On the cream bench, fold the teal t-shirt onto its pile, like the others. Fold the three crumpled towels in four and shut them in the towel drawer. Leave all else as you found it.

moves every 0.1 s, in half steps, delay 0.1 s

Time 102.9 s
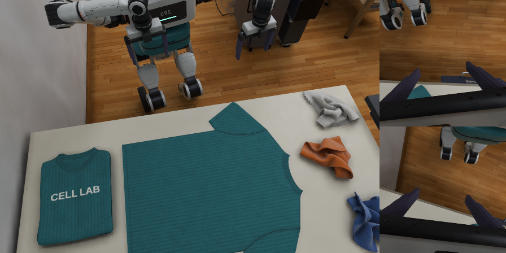C562 R456717446500600500594500535128e382664450 L567731464500600500593500535128e585676536

hold
R496500493498502498500 L499500494498500498500
R490500482491504498493 L495498487493502497493
R483502469487504498500 L491498477489504496500
R479502457483506497495 L490498469483506497495
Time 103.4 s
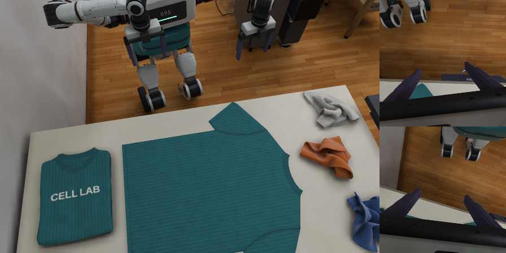C562 R454717442501600495594501533121e379665451 L566731461502600495594500534121e585676536

R475504448479508496500 L488496462481506496500
R472504442476510495495 L487494458478506494495
R472502440474510495500e464508513 L487496456478506494500
R472502440474510495495 L487496456478506494495
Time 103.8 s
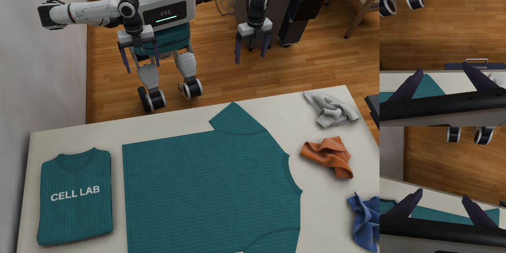C562 R448718430504597477596502526111e372667453 L563730452505598480596501529111e585676536

R472502440474510495500 L485494456478506494500
R470502441474510495495 L485494456476508495495
R470500441474510495500 L487494458476508495500
R470500441474510495495 L487494458478506494495e498496500
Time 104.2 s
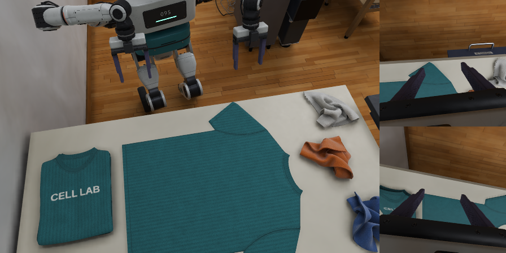C562 R441719417505591459598503518101e364671454 L560729443508593463597501524101e585677535

R470500441474510495500 L485494456478506494500
R470500443476510495496 L485492456476506495496
R470500445476510495500e473518509 L488494460479506496500
R473500448477510497500 L489494464481506496500
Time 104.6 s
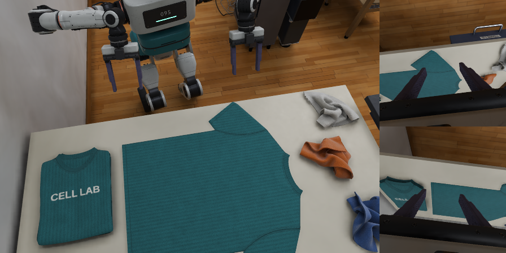C562 R433719403505580441600501509092e358676456 L557727432510584447598501519092e585677534

R477498458481508496500 L488496470483506495500
R481500467485506497500 L491496475487504497500
R490500480 L495498485491502498500
R496500493496500501497 L499498494496502499497
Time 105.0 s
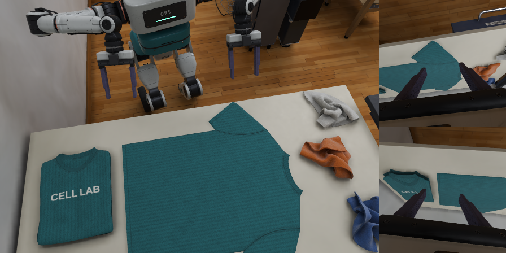C562 R430719397504575434600500506092e355679457 L555727427510579440599500516092e585677533

R500500500498500500500
hold
L500500500
hold
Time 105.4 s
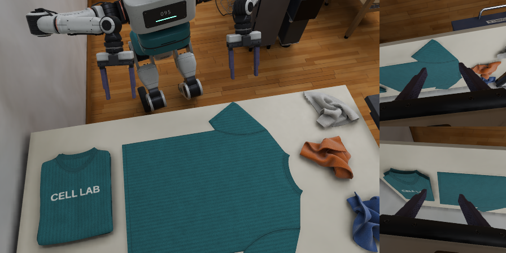C562 R430719397504574433600500506089e355679457 L555726427510579439599500516089e585678534

hold
R499508484504500501497 L495504495504498501497
R500518467508498500490 L489508488506498501490
R501532453515496501500 L482516481511500502500
R501538445516496501492 L479524478513500503492
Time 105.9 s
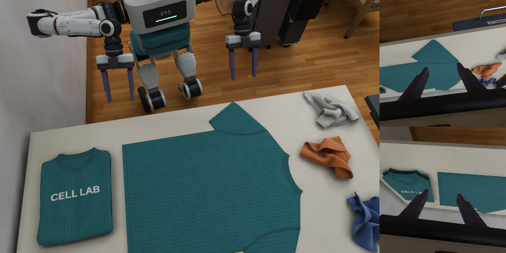C562 R430722390504578438600500507079e357680454 L553728425509582443599500516079e583676529

R502546440517494503500 L479532476515500503500
R503552442519494502492 L481536475517502503492
R501556447519494502500e530506476 L481540477517500503500
R502558451519494502491 L483546479515500503491e474500452
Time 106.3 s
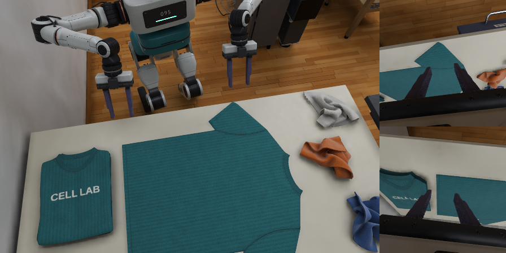C562 R431732379505586449599501511063e363682448 L549735420507588452599500516064e578676517

R503558456518494500500 L487550478515500501500e476506454
R503562463518496500496 L490552480515500501496e480516453
R504564469515496501500 L492556481513500503500e483520457
R505564473511496502500 L496556480509500502500
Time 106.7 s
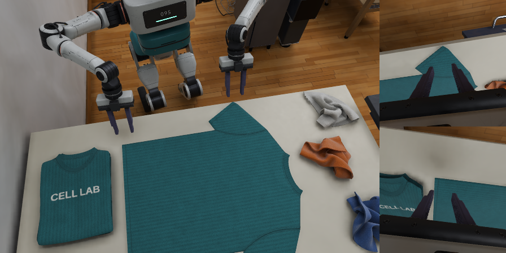C562 R431746370506593463599500515050e370686442 L546746416506593463599500516051e573678507

R503564477506498501500 L496560482504500501500
R502562481 L499562484
R503550485 L500552488
R502538491 L502538491
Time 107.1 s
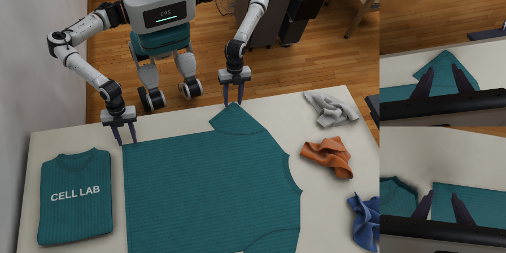C562 R432760365506594467599500516050e374691438 L545760412505594467599500516051e572684502

R499520496 L501520496
L500506498
hold
L500500500
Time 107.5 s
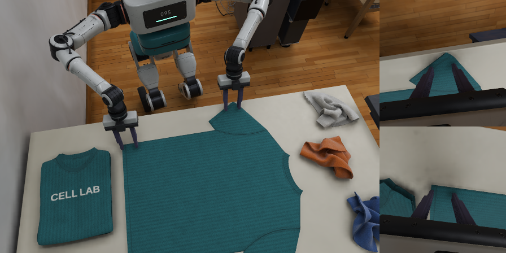C562 R432764364506594466599500516050e374692438 L545764411505594466599500516051e572685501

R500500500
R500502500 L500502500
R502506498 L500504498
R502508498 L502506498
R500508498 L502508498
R500506498 L500506498
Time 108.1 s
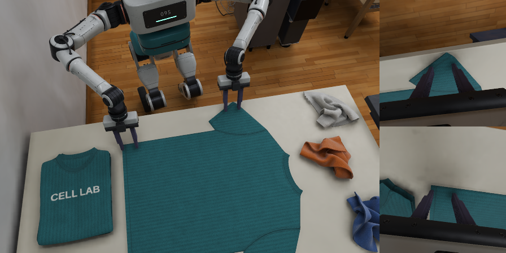C562 R432765364506594467599500516050e374693438 L546765411505594466599500516051e572686501

R499506496 L500506498
R502506498 L500506498
R502506498 L500506498
R500508498 L500508498
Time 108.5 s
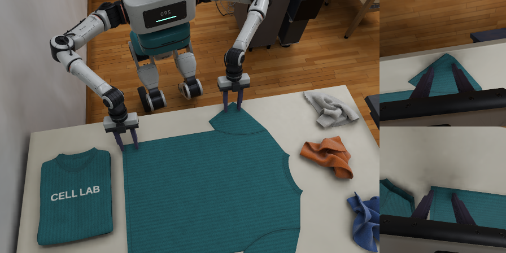C562 R432766363506594466599500516050e375693437 L546766410505594466599500516051e572687500

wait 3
R500508498
R500508498500500500495 L500506500502500500495
hold
L500508498
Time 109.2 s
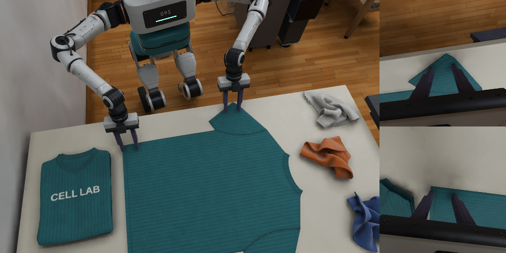C562 R432766363505594466599500516050e375693437 L546766410506594466599500516051e572687500

R500510500
L500506500
hold
R500508500 L502508500
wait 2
R500510500
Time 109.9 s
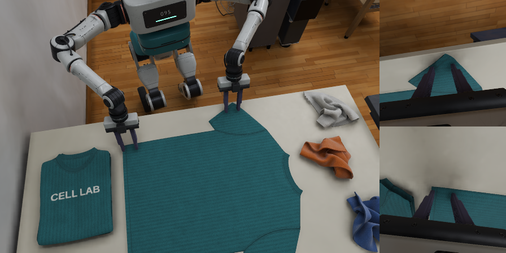C562 R432766363505594466599500516045e375693437 L545766410505594466599500516046e572687500

hold
hold
hold
hold
R500508500
hold
R500510500
hold
hold
hold
L502510500
R500508500
L500508500
R500510500
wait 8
R500508500
hold
R500510500
hold
hold
hold
hold
hold
hold
L502510500
hold
L502508500
hold
hold
hold
R500508500
hold
R500510500
R500510500502500500494 L500508500500500500495
hold
L502508500502500500495
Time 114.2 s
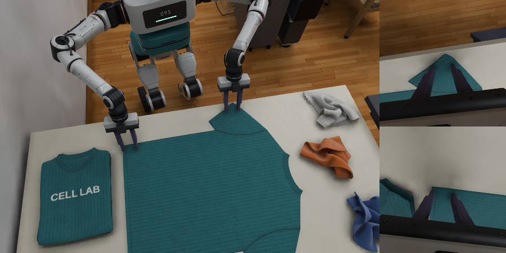C562 R432766363505594466599500516040e375694437 L546766410505594466599500516041e572687500

hold
hold
L500510500
hold
hold
hold
hold
hold
hold
hold
hold
L502512500
hold
L502510500
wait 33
R500510500500500500495 L502512500500500500494
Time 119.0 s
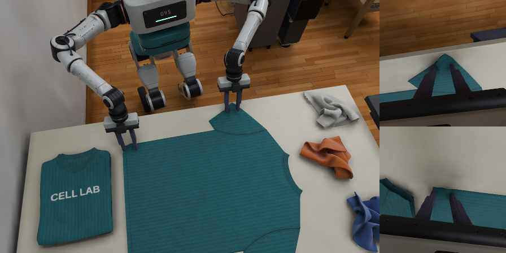C562 R432766363505594466599500516040e375694437 L546766410505594466599500516041e572687500

L500510500
R500510500502500500500
hold
hold
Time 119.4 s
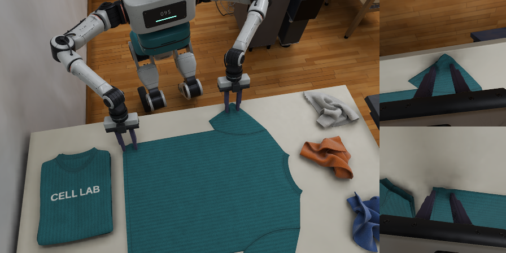C562 R432766363505594466599500516035e375694437 L546766410505594466599500516035e572687500

L502512500
R500510500502500500495 L502512500502500500495
hold
R500512500502500500495 L500510502502500500495
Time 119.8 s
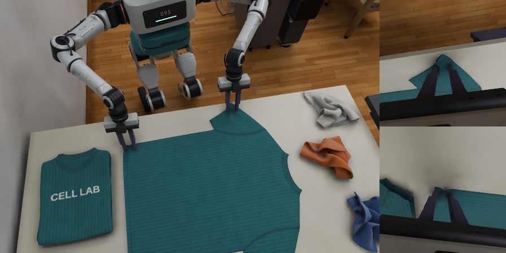C562 R432766363506594466599500516026e375694437 L546766410505594466599500516025e572687500

hold
R498510500500500500494 L500512500502500500495
hold
R500510500502500500495 L502512502502502500495
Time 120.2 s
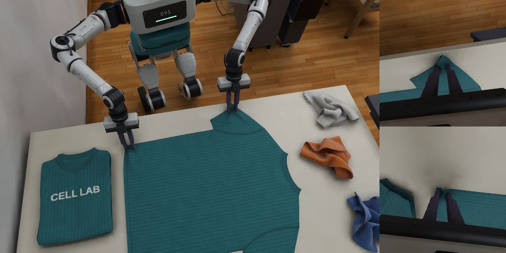C562 R432766363506594465599500516020e375694437 L546766410505594466599500517021e572687500

hold
R500510500502500500495 L502512502502500500495
hold
L502510502502500500497
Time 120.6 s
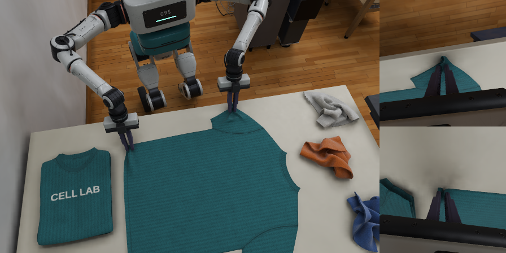C562 R432766363506594466599500516012e375694437 L545766410505594466599500516011e572687500

hold
R498512500500500502496 L502512502502500500497
hold
R500510502502500500495 L502510502
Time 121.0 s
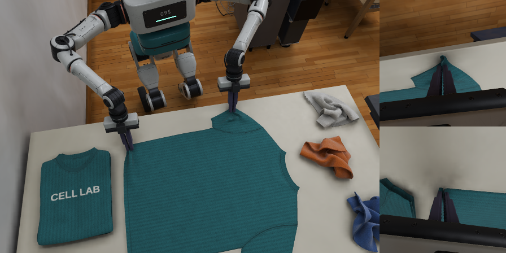C562 R432766363505594465599500516003e375694437 L545766410505594466599501516005e572687500

hold
R498510500
hold
R498512500
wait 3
R497504505 L501504506
R496496511502500502500 L498496513502498498500
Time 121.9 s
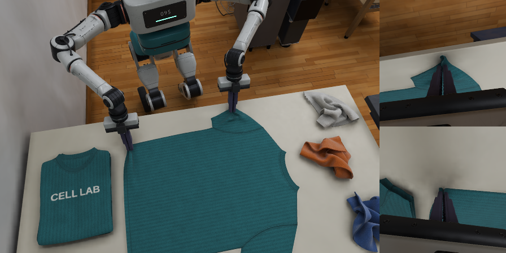C562 R432766363506594466599500516003e374694437 L545766410505594466599500516005e572687500

R495486517 L498488519
R497480523 L498482523
R495484527 L497484527
R496490531 L494490532
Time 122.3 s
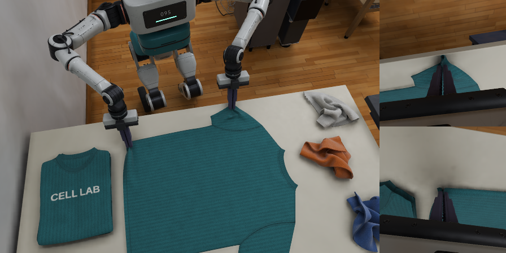C562 R432763367505594466599500516003e371692439 L545763414506594466599499517005e574684503

R495494534 L495494534
R495496534 L495496534
R495496534 L495498536
R495496536 L495496536
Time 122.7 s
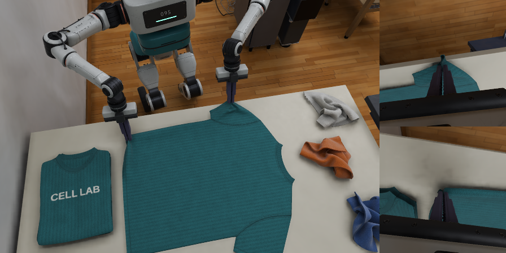C562 R431762374505594466599500516003e366691442 L544762421506594466599500516005e577683509

R495496538 L495496538
R493498538 L494498540
R494498540 L494498540e509490525
R494498542 L494498542e509490527
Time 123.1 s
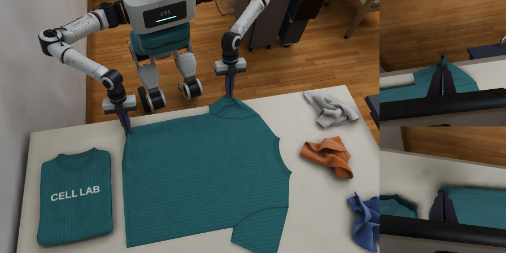C562 R429761383505594466599500516003e361692445 L542761430506594466599499517005e580681514

R495498544 L495498544e512494528
R495498544 L495500544e512496528
R493500546 L495500546
R493500546 L495500548
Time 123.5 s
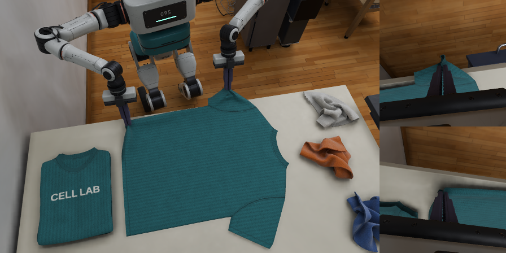C562 R428760393505594466599500516003e357692449 L541760439506594466599500516005e583680521

R495498546e483496516 L495498546
R495500544 L495500544
R495502536 L495500536
R497502525 L497500525
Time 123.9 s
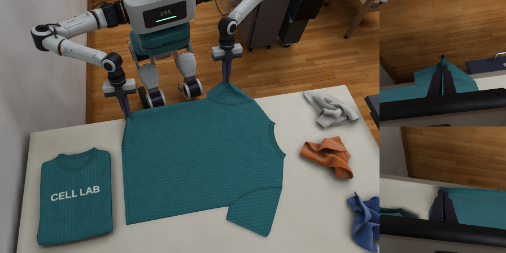C562 R427760402505594466599500516003e353692452 L540760449506594466599500516005e585681527

R498500513 L498500513
hold
hold
hold
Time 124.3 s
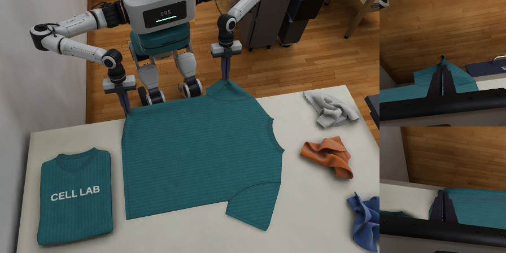C562 R427760405505594467599500516003e352693452 L540760452506594466599500517005e585681528

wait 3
R500496498502500502500 L500490498
R499494496 L501476494
R499490496504500501500 L502464487
R499486494 L500456482
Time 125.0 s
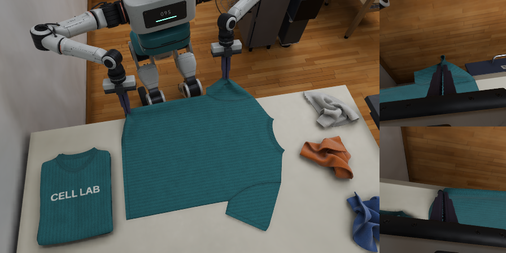C562 R427759404505595468599501516003e353692452 L540757451506594467599500517005e585680528

R500486490504500501500 L503452477e487478495
R502486487506500501500 L503452473
R502486487506500501500 L504454471
R501486485506500501500 L504458469
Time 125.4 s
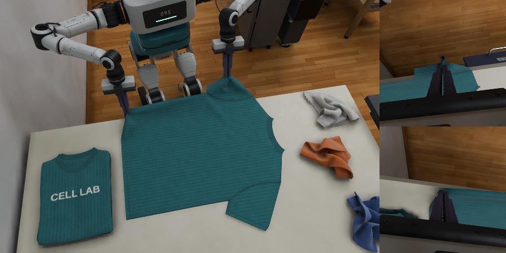C562 R427755402504596473599500516003e355690451 L540745445506594467599500516005e582675526

R501486484504500501500 L505458464502500500500
R503484483504500501500 L506460460
R502484481506500501500 L507464456502500502500
R504486481506500501500 L509466453502500502500
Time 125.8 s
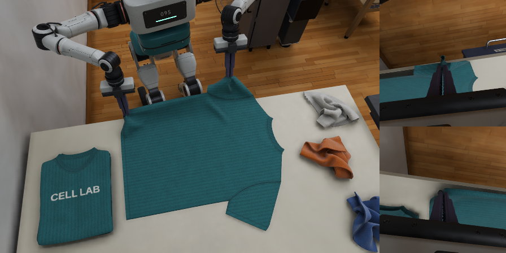C562 R427752399504597476599500516003e359688449 L541737437506595468599499516005e578673521

R504486479506500501500 L509468451502500500500e472486465
R503488477506500501500 L508470449502500500500e470488463
R503490477506500501500 L510478449502500500500e472494461
R504494479504500501500 L510484447502500500500
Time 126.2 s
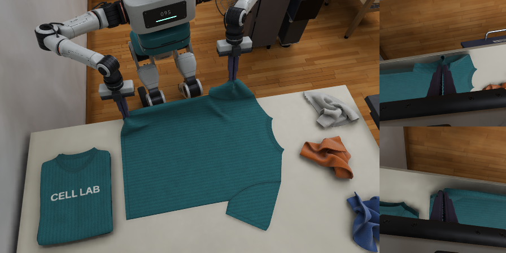C562 R428749393503598482599500516003e363687446 L544730425505596471599500516005e572671512

R504496479504500501500 L510488449
R503498477506500501500 L508492449502500500500
R503498477507500503500 L510494447
R504498479505500503500 L511494445502498500500
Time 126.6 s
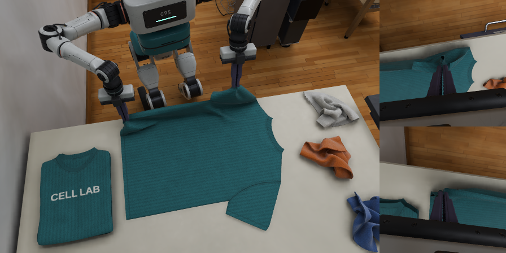C562 R429749389502599487599500516003e368686443 L545728415505596473599500516005e565673502

R504498479504500501500 L511494445
R502500477506500501500e526494489 L509496443502500500500
R503500477506500501500 L509498445
R504498481 L510498449500500500500
